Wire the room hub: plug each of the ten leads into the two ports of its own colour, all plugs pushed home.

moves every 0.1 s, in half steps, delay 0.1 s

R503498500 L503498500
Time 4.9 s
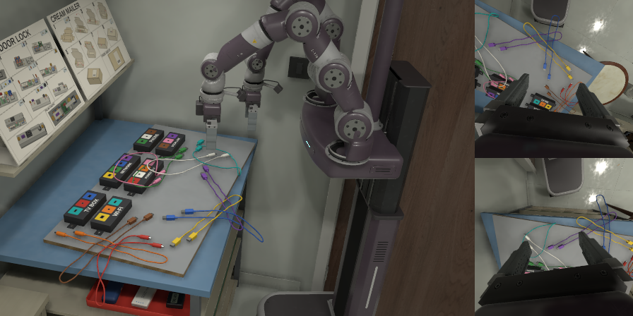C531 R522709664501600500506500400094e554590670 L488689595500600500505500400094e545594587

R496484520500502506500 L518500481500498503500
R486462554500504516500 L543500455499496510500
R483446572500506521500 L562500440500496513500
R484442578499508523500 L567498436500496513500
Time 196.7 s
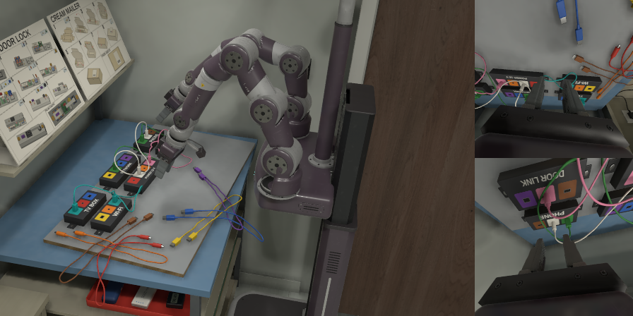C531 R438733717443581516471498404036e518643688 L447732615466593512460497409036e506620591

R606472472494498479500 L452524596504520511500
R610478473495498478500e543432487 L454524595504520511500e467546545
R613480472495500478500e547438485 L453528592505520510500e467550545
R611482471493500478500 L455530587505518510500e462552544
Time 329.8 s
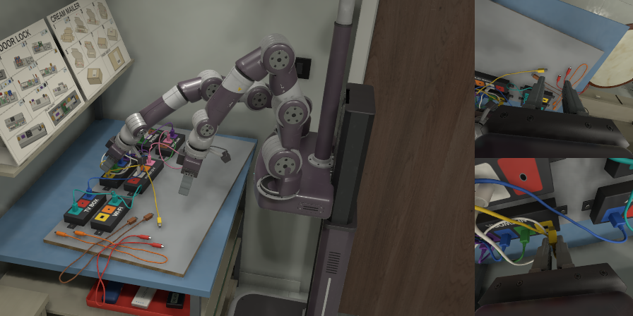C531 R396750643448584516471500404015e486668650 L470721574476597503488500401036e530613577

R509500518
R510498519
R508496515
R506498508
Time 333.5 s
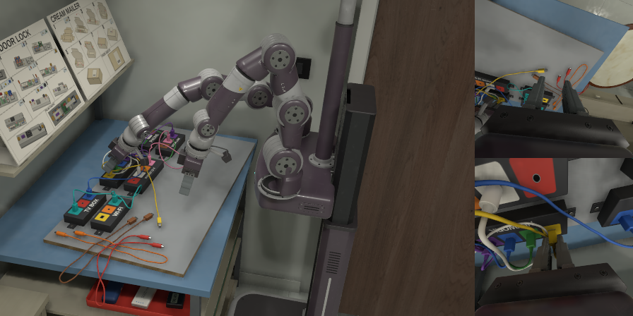C531 R397753646447583514472498404015e485668652 L470721575476597503488500401036e529613577

R509518502501500496500
hold
hold
R507512501500500497500
R507510501
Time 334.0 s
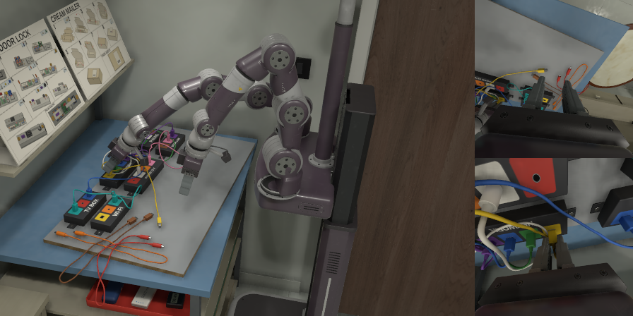C531 R397753646447583514472499404015e485668652 L470721575476597503489500401036e529613577

R512522502500500494500
R516536503499500492500
R519544503
R519548503498500490500
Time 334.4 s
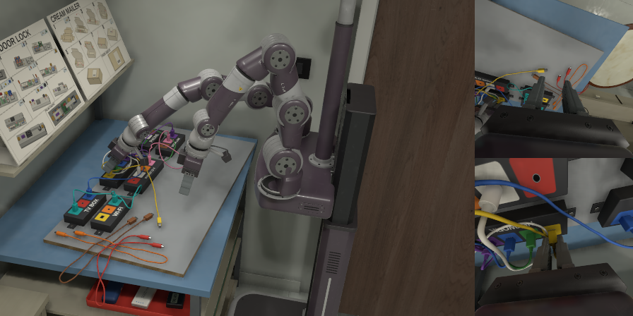C531 R397753646447583514472498404015e485668652 L470720575476597503488500401036e529613577

hold
R519542503501500490500
R514532502502500491500
R512522502501500493500
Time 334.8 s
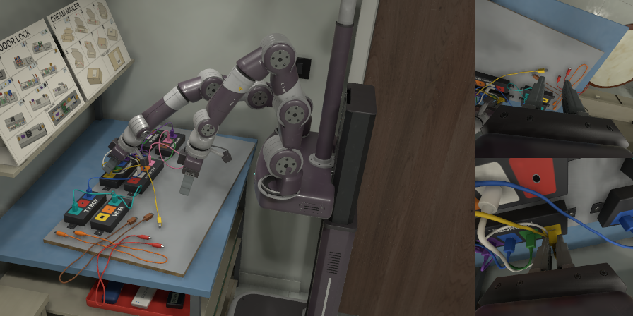C531 R397753646447583514472498404015e485668652 L470721575476597503488500401036e529613577

R510520501500500494500
hold
hold
R507508501500500497510
R507498501500500500509
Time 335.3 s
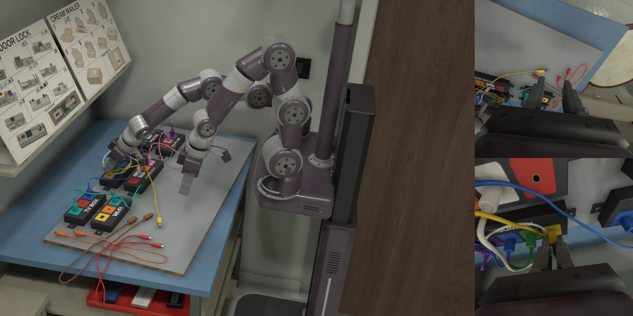C531 R397753646447584514472499404015e485668652 L470721575476597503488500401036e529613577

R511486499
R515472497
R521472497
R521472497500500500503
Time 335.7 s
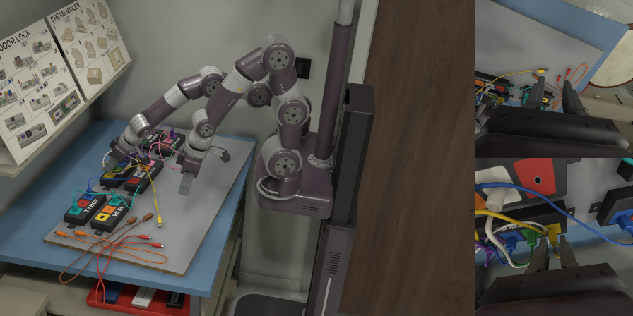C531 R399751646447583514472499404024e487664652 L470721574476597503488500401036e530613577

R518472497
R515474497
R513484498
hold
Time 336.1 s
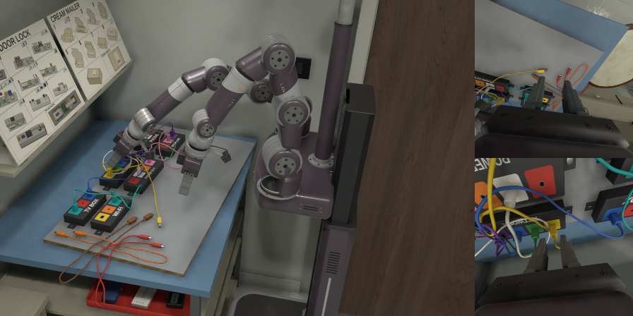C531 R402745645447583514472499404027e489658652 L470721574476597503489500401036e530613577

R504498501
R502498501
hold
hold
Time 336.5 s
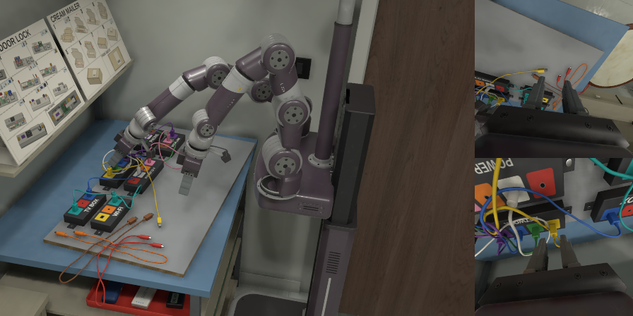C531 R403744645447583514472499404027e490657651 L470721574476597503488500401036e530613577

R490504505500502503500
R479510509500506506500
R477516509500504506500
R479520506502502504500
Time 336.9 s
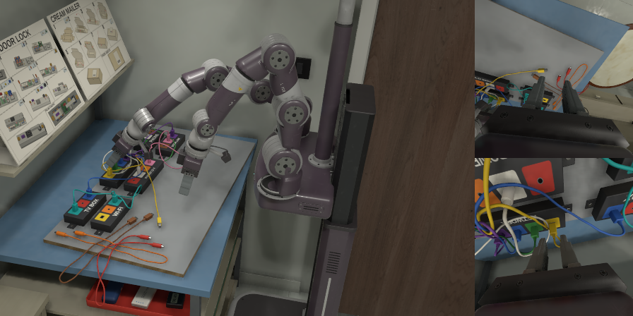C531 R400746645446583516470499405027e488660651 L470721574476597503489500401036e530613577

R488514505
R495506503
hold
hold
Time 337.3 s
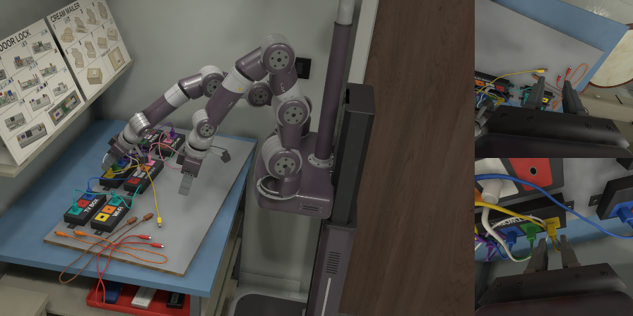C531 R397749646445582517469499405027e486665651 L470721574476597503488500401036e530613577

R503498503500500500473
hold
hold
hold
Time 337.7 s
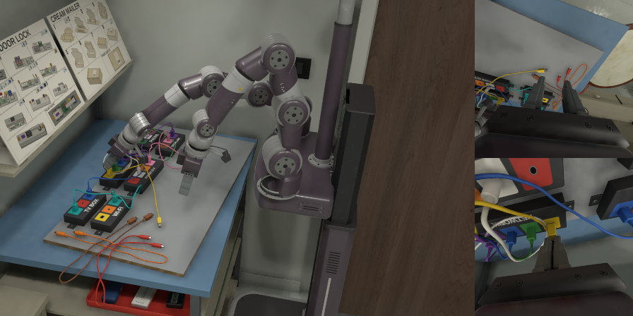C531 R397749646445582517469499405005e486665651 L470721574476597503489500401036e530613577

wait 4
R502500501
hold
hold
R503506503498498496500
R503512503499496492500
R507526504499498489500
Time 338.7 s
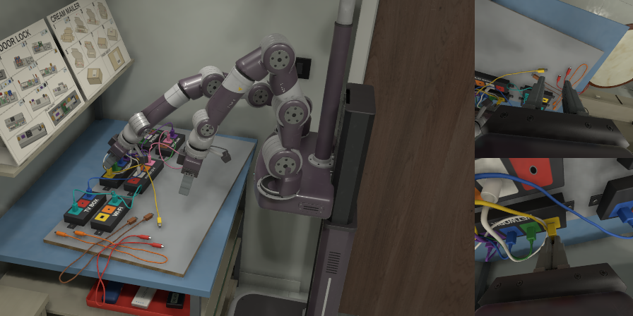C531 R397749646445582516470499405005e486665652 L470721574476597503488500401036e530613577

R513542503498500490500
R515548504
R516550506499500492500
hold
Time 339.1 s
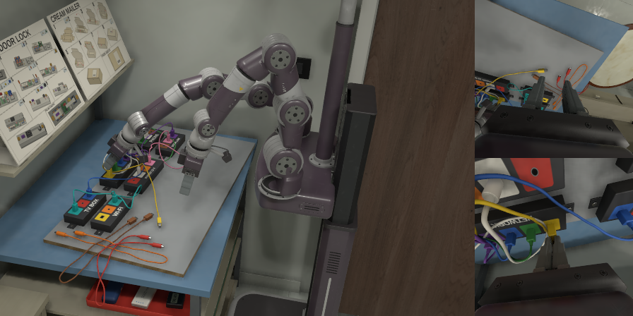C531 R397750646447583515471498404006e485667652 L471720574476597503488500401036e529612577

R513542506
R509532505
R506522505501502493500
R506520505
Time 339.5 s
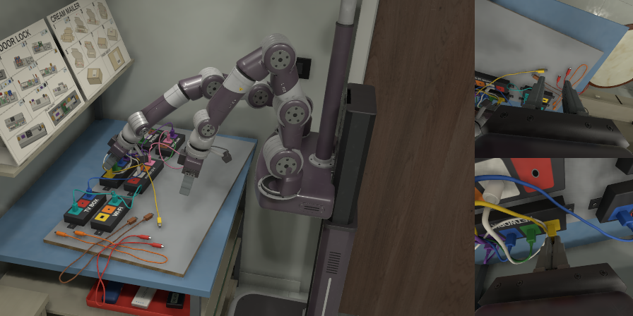C531 R397750646448584515471499404005e485667652 L470721574476597503488500401036e529613577

R505518504
R505518504500500497500
hold
hold
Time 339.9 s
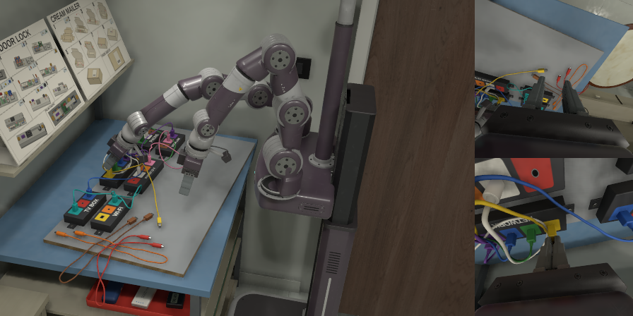C531 R397750646448584515471499404005e485667652 L470721574476597503489500401036e529613577

R505510504501500498515
R504500501500500500500
R510488501
R518464497
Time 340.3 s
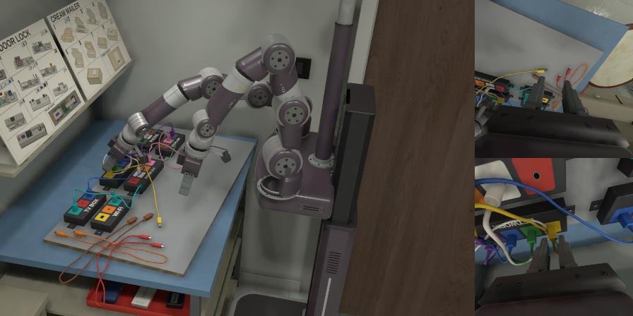C531 R397751646448584515471499404020e486667652 L470721574476597503489500401036e529613577

R534440494
R543418492
R552414500498500499500
R562426513498502496516
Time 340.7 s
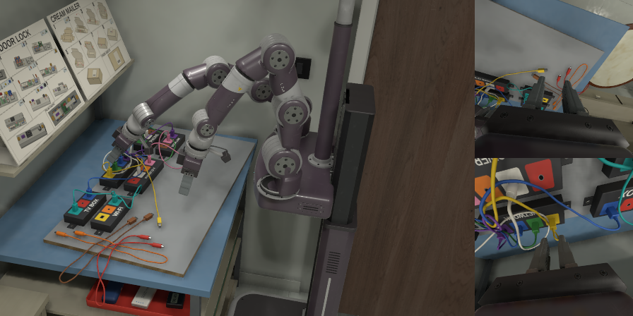C531 R403739645447584515471499404020e491654652 L470721574476597503488500401036e530613577

R574448534498502493500
R583468547498500490500
R588482554498500490500
R590490558498500490500
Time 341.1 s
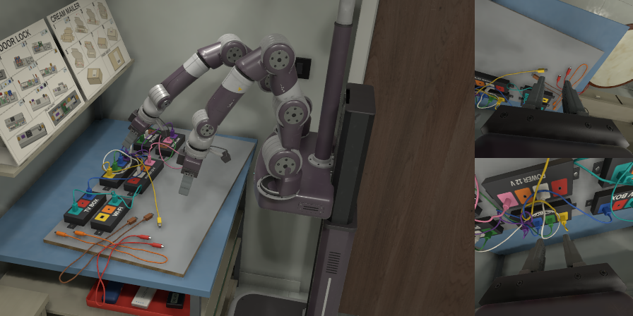C531 R418727651451586514471499404036e502637656 L470721574476597503488500401036e530613577

R591494559498500490500
R590494558498500490500
R590494558499500489500
R590494558499500489500
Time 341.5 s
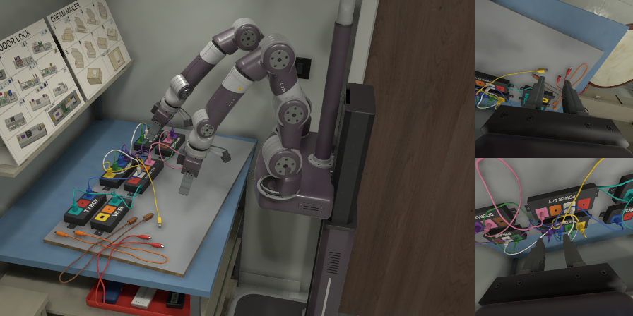C531 R437725663456589512471498404036e514626664 L470721575476597503488500401036e529613577

R591496559498500487500
R590494558496502489500
R590494558498502490500
R590494558499500489500
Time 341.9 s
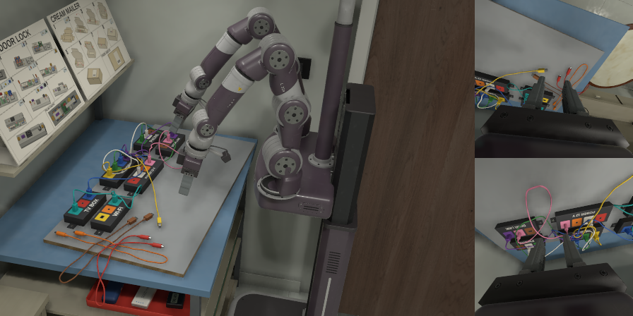C531 R456724676463592510471499404036e525619671 L470721575476597503488500401036e529613577

R590494558499500489500
R590492558498500490500
R590492558499500489500
R590492558499500489500
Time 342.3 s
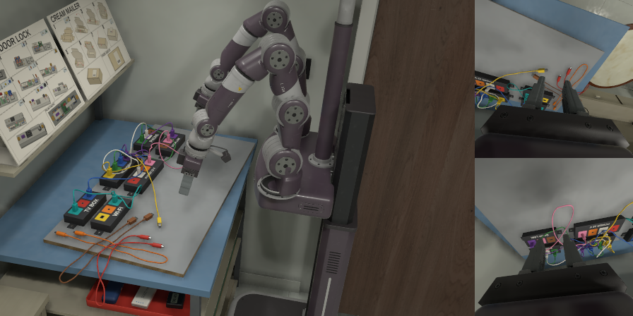C531 R475722689469595508471499404036e538614675 L470721575476597503488500401036e529613577

R590494558498500490500
R584494553498500490500
R552496534
R520498514
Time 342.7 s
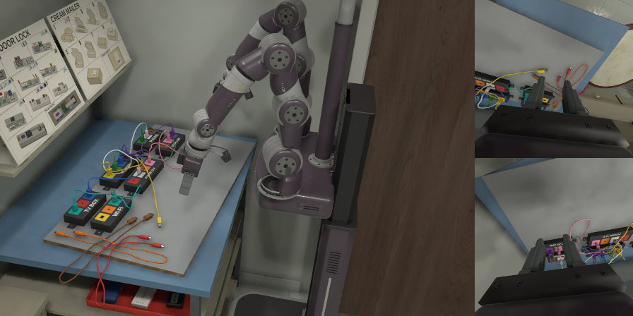C531 R494721700475597506472499404036e549612677 L470721575476597503488500401036e529613577

hold
hold
hold
hold
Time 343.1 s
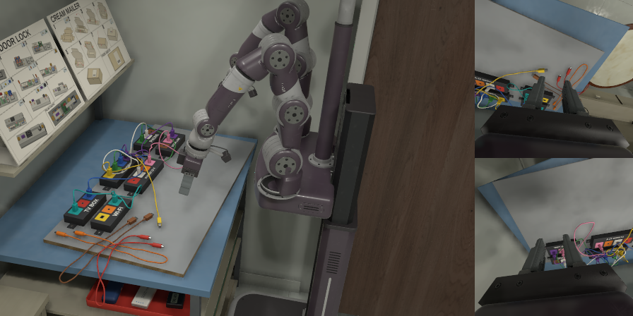C531 R496721702476597506472499404036e550612676 L470721575476597503489500401036e529613577

R502500501501500498500
hold
B500504500
R501498498 B500517500
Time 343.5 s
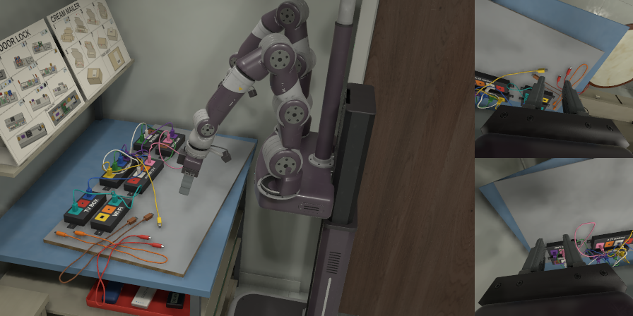C531 R496721702477597507472500404036e550612677 L470721575476597503488500401036e529613577

B500532500
B500543500
B499544500
B499536500
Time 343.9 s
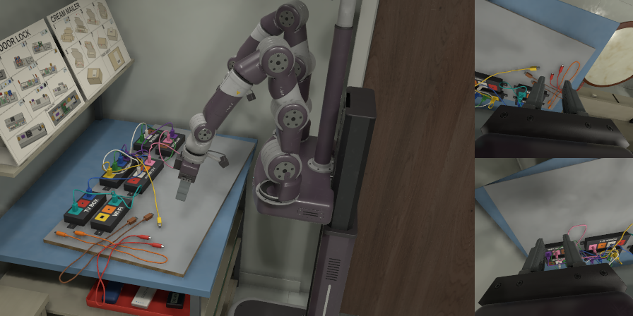C531 R494721691477597507471500404036e548612664 L468720563476597502488500401036e527613565

B500521501
hold
L504494517497500500500
hold
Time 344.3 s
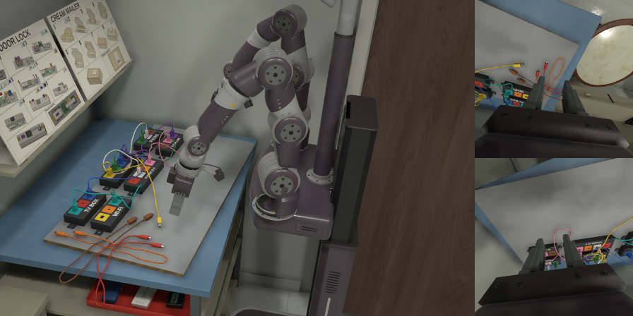C531 R492720679477597507472501404036e545612654 L466721551476597503489500401036e525613555

hold
hold
hold
L500500500
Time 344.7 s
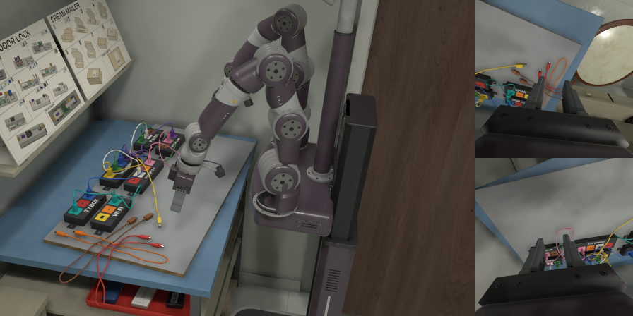C531 R492721680477597507472500404036e545612655 L466720553476597502489500401036e525613555

hold
hold
hold
L495510512500514497500
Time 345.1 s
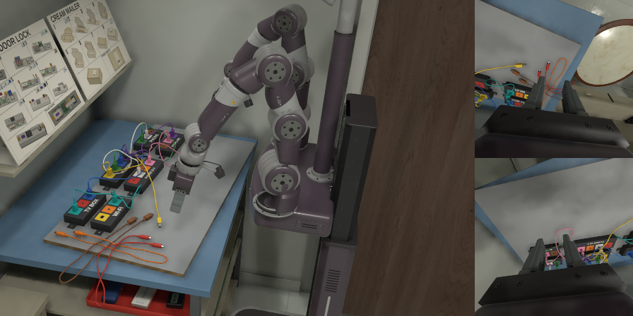C531 R492721680477597507472500404036e545612654 L466721553476597502489500401036e525613555

L488520527500528494500
L486522532500534494500
L487522534498534496500
L488522532498534496500
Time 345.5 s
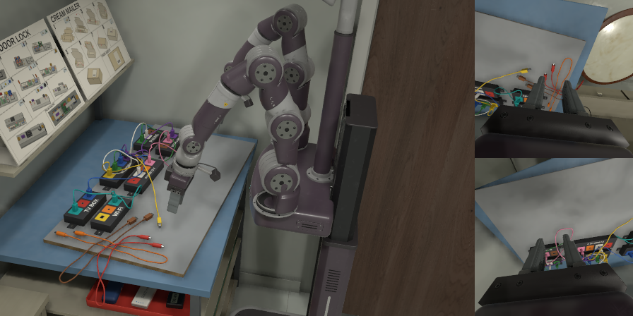C531 R492721680477597507472500404036e545612654 L464724557480598506472500404036e519614556

L488520532498534496500
L487520531498534496500
L487522531497532495500
L487522531497532495500
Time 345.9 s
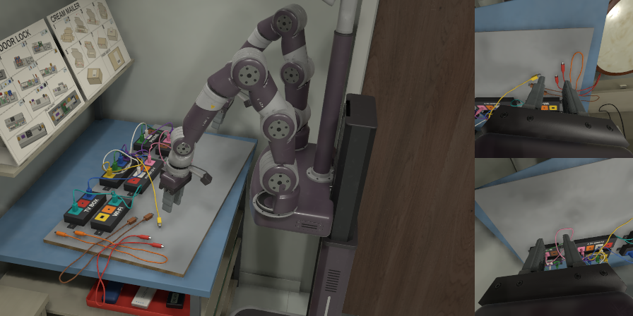C531 R492721680477597507472500404036e545612654 L461729564486599508448499415036e510617557

L487522531498534496500
L488520529498534496500
L488520529497532497500
L488522529497532497500
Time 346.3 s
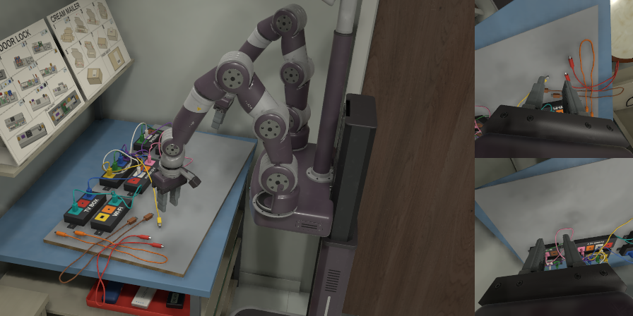C531 R492721680477597507472500404036e545612654 L457735571492599508428500431036e502621561

L487522531495534496500
L487520531494534498500
L487520528496532499500
L487522528496532499500
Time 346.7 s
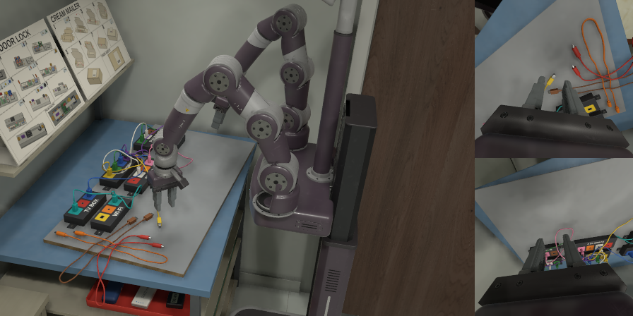C531 R492721680477597507472500404036e545612654 L454740578497600506412500452036e495625566

L487528528496532499500
L487540528496532499500
L489554525496530499500
L494558516497520500500
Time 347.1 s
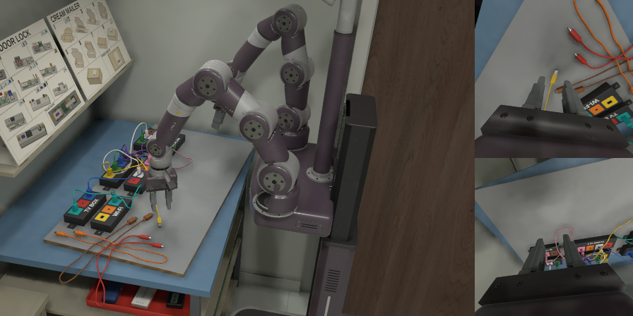C531 R492721680477597507472500404036e545612654 L451747585500600502403500475036e488632571

L498552506
L500530500502502501500
L501510498
hold
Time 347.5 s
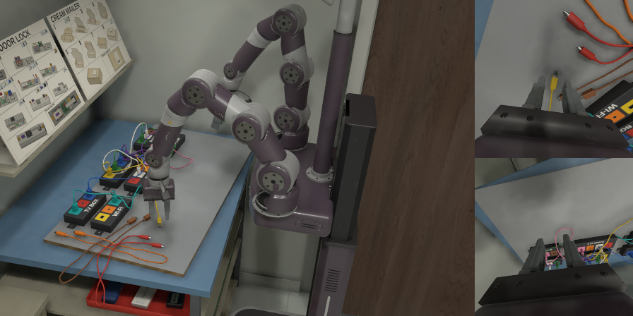C531 R492721680477597507472500404036e545612654 L449758587500600501401500484036e481639575

hold
hold
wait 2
L503498497
L501498496
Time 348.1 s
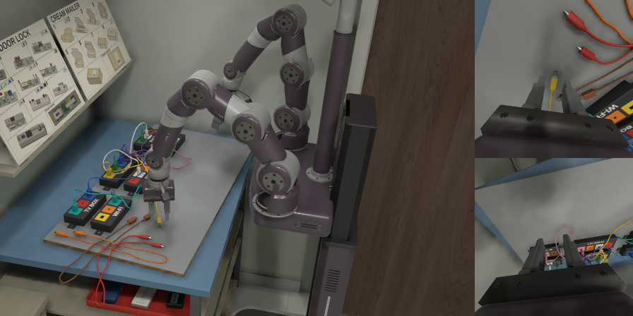C531 R492721680477597507472500404036e545612654 L449758587500600501401500484036e481640575

hold
hold
hold
L502510491497500500486
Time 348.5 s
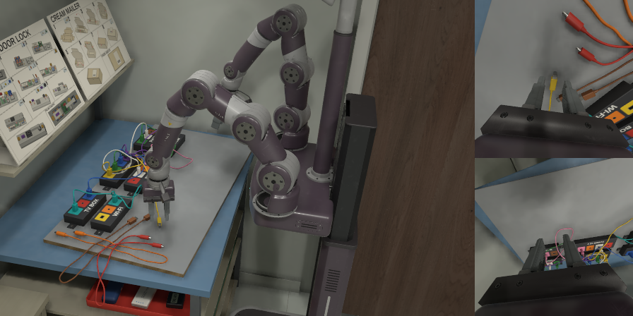C531 R492721680477597507472500404036e545612654 L449758586500600501401500484036e481640575

L503522484497498500500
L502526486
L501526490
L501518496
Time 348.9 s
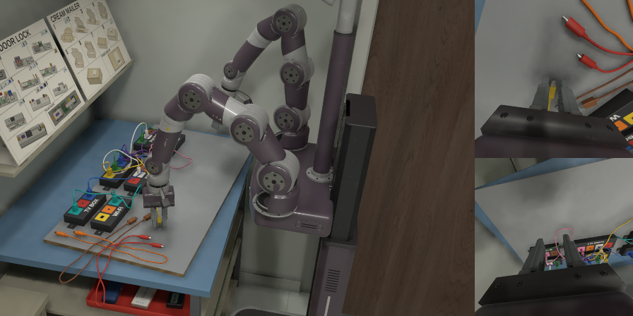C531 R492721680477597507472500404036e545612654 L449763584500600500401500483022e479642574

L501510498
hold
hold
L503502500498500499478
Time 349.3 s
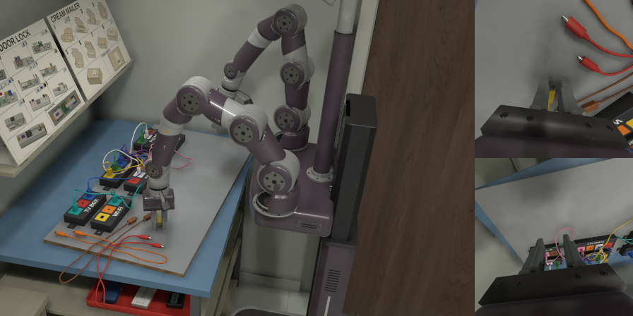C531 R492721680477597507472500404036e545612654 L449765584500600500401500483021e477644574

hold
L503502500500500500500
hold
hold
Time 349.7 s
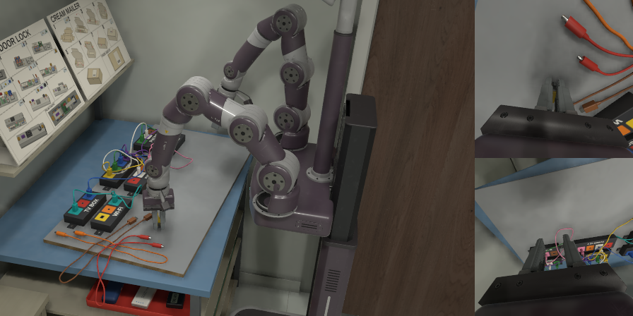C531 R492721680477597507472500404036e545612654 L449765584500600500401500483011e477644575

L504502498
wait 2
R483498467497490510500 L504482498500500500505
R464498435492482522500 L503458497
R458498423489478525500 L497428495503500503500
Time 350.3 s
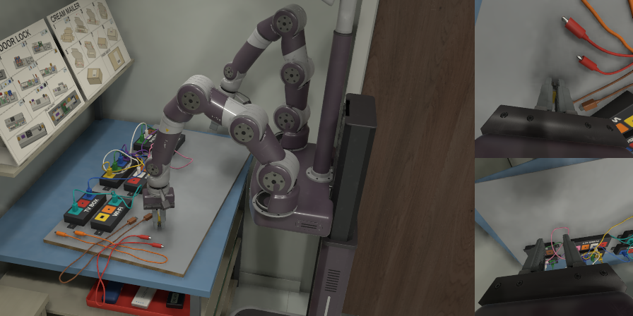C531 R489721676472596504476497403036e545612654 L449762584500600500401500483012e478643574

R458496423488478527500 L491408489505500507500
R457494421487480528500 L478408479511500515500
R457494421485480527500 L468420470519500521500
R457494418484478525500 L460438466522500524500
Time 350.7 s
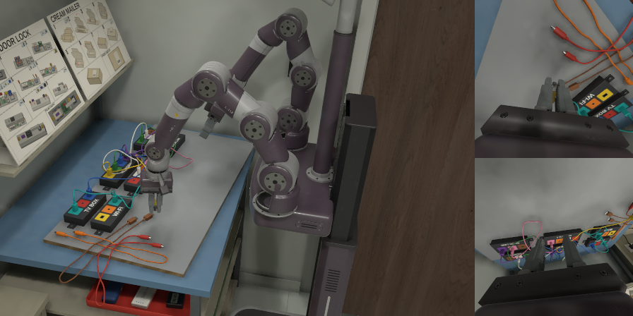C531 R480721659455589490493486401036e547614652 L446744580491599507402492483012e488631568

R455494417482478524500 L460456466523502525500
R452494417481480526500 L465466470522504527500
R455494417479482524500e464516499 L471472475522504527500e518498479
R456492416478482523500 L477476483523506525500
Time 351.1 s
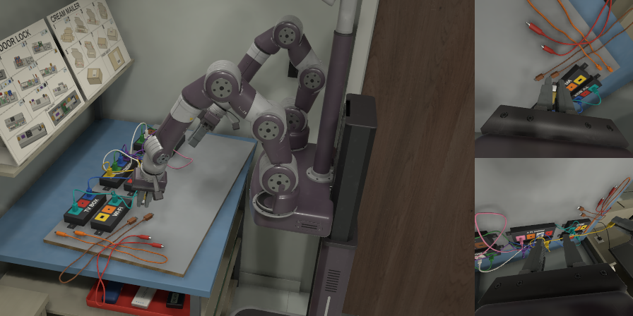C531 R470721641443578472511473404036e545620651 L437734574473593524404477482012e495626559

R456492413478482523500e441516495 L481480489526508525500
R457494411476482522500 L487484494526508525500
R455494411475482520500 L490486499526508525500
R456492410473484519500 L492486501525510526500
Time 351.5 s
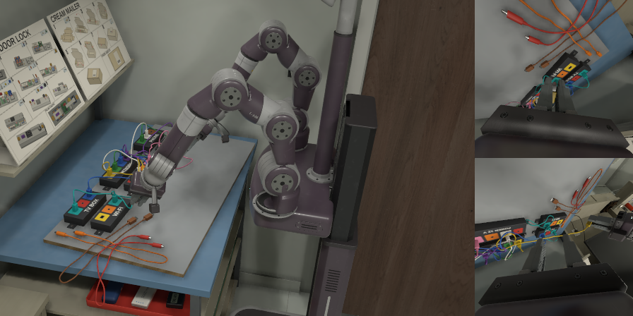C531 R460720622438562452528461412036e533624650 L433731571459580543409463481012e499629552

R456492410472484518500 L494486500523512525500
R457494408471484515500 L497490500520510520500
R457494408471486512500 L502492501515508516500
R456494410470488511500 L502496501511506509500
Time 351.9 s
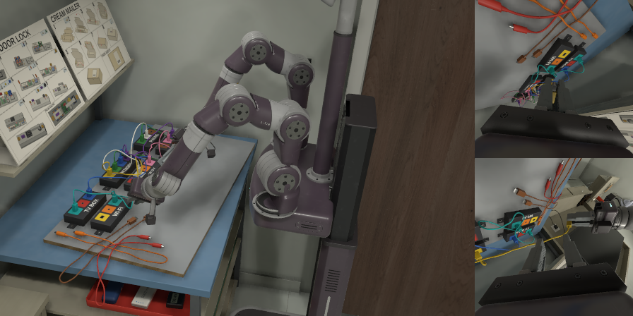C531 R449720602438544435542448425036e520632645 L432728571450565558415452480012e504637548

R458496414474488509500
R462502428482492506500 L503500500500500500500
R470504446489496504500
R485500469493498502500
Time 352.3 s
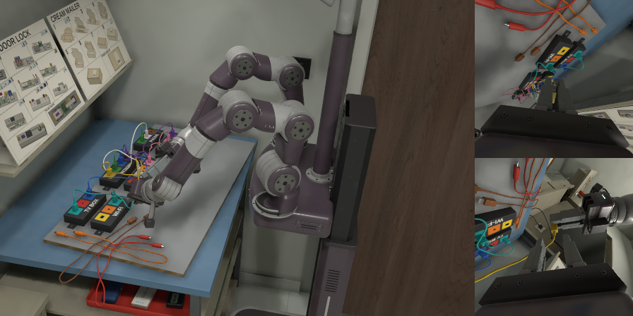C531 R440721584441530425549440437036e509642638 L431728571449561560416450480012e506641548

R496498489
hold
L503498503
hold
hold
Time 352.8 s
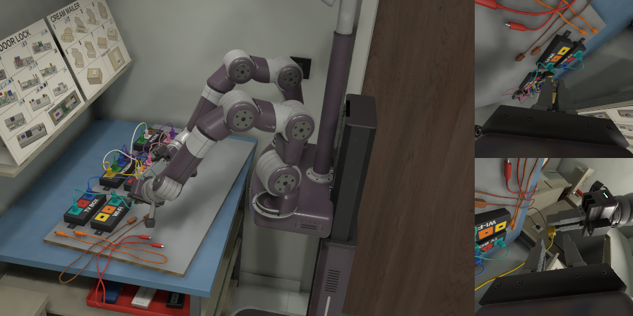C531 R438721582442528424550439439036e507645636 L432728572449562560416450480012e506641548

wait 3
R501496498 L503498503
hold
R503498500
hold
hold
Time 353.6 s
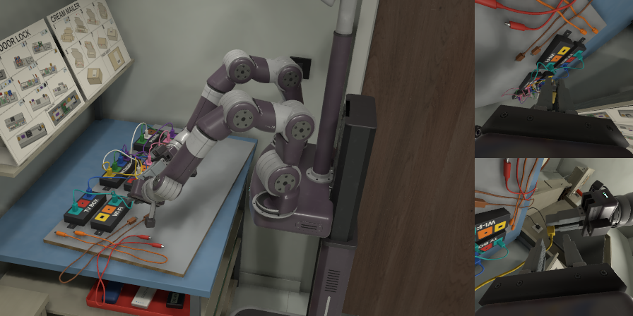C531 R438721581442528424550439439036e507645636 L432728572449562560416450480012e506641548

R493506489498498499490 L503496503500500500490
R484514479
R481516473500500497500
R482512474500500497500 L503500500
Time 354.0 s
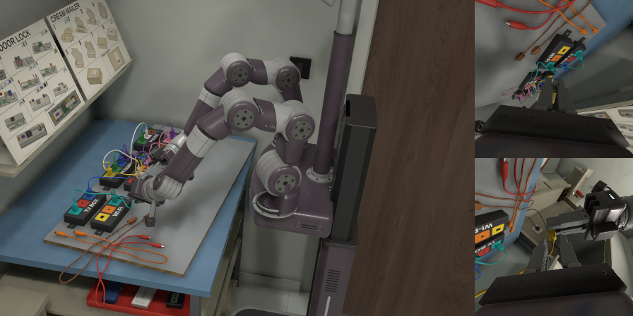C531 R436723578443528423550438440026e505647634 L432728572449562560416450480011e506641548

R489506482
R496502492
hold
hold
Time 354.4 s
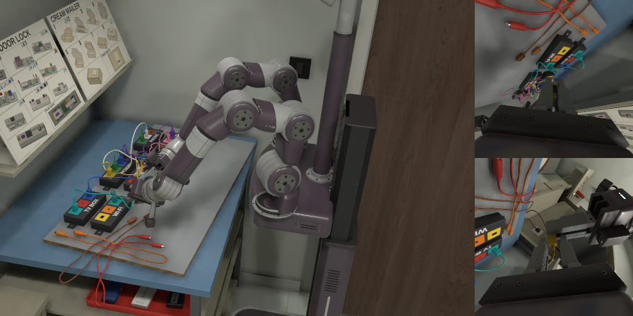C531 R433725574443529423549437440026e503650632 L432728572450562560416450480011e506641548

R502498501500500500473
R502498501
hold
L502498501
